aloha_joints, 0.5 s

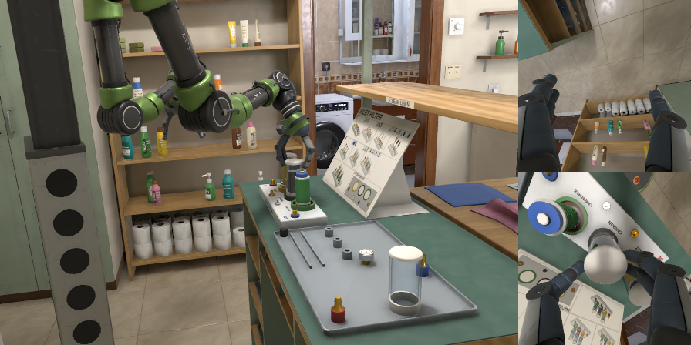R joints -31 19 81 -38 -101 -93, 541 -11 1006, -2 4 -100, -46 89 5, 55, tips 0 -36 145, 12 36 147, -12 36 147. L joints 32 -6 119 -41 -113 -83, 344 462 1051, 17 10 -98, -78 62 -7, 126, tips 0 75 145, 12 -74 147, -12 -74 147. Torso joints 806. Base. Camera -161 -1172 1345, 43 86 -26, 89 -46 -5
[0.555, -0.096, 2.085, -0.709, -1.967, -1.441, 1.00, 0.000, 0.075, 0.145, 0.012, -0.074, 0.147, -0.012, -0.074, 0.147, -0.547, 0.340, 1.416, -0.662, -1.757, -1.630, 0.43, 0.000, -0.036, 0.145, 0.012, 0.036, 0.147, -0.012, 0.036, 0.147, 0.806, 0.000, 0.000, 0.000]

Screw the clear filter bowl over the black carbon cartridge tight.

[0.555, -0.096, 2.085, -0.709, -1.967, -1.441, 1.00, 0.000, 0.075, 0.145, 0.012, -0.074, 0.147, -0.012, -0.074, 0.147, -0.474, 0.188, 1.628, -0.245, -1.210, -2.738, 0.46, 0.000, -0.038, 0.145, 0.012, 0.037, 0.147, -0.012, 0.037, 0.147, 0.806, 0.000, 0.000, 0.000]
